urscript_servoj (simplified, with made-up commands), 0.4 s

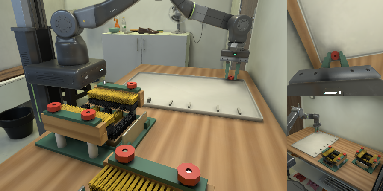R joints -16 78 28 0 74 112, 793 149 34, 0 0 -100, -100 10 0, 27. Torso joints 434. Base. Camera 693 -799 301, -30 88 -38, 95 32 -1
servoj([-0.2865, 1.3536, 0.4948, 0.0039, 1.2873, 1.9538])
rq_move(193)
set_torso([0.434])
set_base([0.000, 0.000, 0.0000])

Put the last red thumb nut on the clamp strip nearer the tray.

servoj([-0.2432, 1.1879, 0.7652, 0.0007, 1.1863, 1.7905])
rq_move(219)
